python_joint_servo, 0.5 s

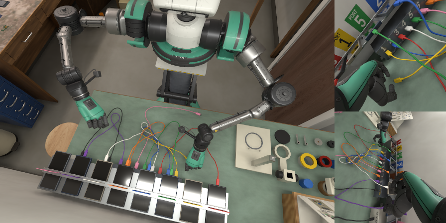R joints 115 85 -104 118 99 -51 -41, 484 -287 234, 35 -16 -92, 42 91 1, 15, tips 17 26 106, 18 68 108, 6 43 74, -10 40 66, -22 39 60. L joints 76 49 -93 106 39 -57 58, 520 143 20, -1 8 -100, -97 23 3, 12, tips 17 -28 107, 17 -66 107, 7 -44 74, -10 -41 66, -21 -39 60. Torso joints 264. Base. Camera 671 56 909, -41 -9 -91, -20 98 0
right.servo_j([2.013, 1.485, -1.813, 2.058, 1.725, -0.898, -0.722])
right.gripper.move(0.015)
right.move_thumb(0.017, 0.026, 0.106)
right.move_index(0.018, 0.068, 0.108)
right.move_middle(0.006, 0.043, 0.074)
right.move_ring(-0.010, 0.040, 0.066)
right.move_little(-0.022, 0.039, 0.060)
left.servo_j([1.319, 0.861, -1.627, 1.851, 0.673, -0.998, 1.015])
left.gripper.move(0.012)
left.move_thumb(0.017, -0.028, 0.107)
left.move_index(0.017, -0.066, 0.107)
left.move_middle(0.007, -0.044, 0.074)
left.move_ring(-0.010, -0.041, 0.066)
left.move_little(-0.021, -0.039, 0.060)
torso.move(0.264)
base.move(0.000, 0.000, 0.000)

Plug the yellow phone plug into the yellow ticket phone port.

right.servo_j([2.017, 1.486, -1.810, 2.059, 1.726, -0.902, -0.721])
right.move_thumb(0.018, 0.026, 0.106)
right.move_middle(0.006, 0.044, 0.074)
right.move_ring(-0.010, 0.040, 0.065)
right.move_little(-0.021, 0.039, 0.059)
left.servo_j([1.338, 0.891, -1.676, 1.871, 0.727, -0.818, 0.792])
torso.move(0.262)
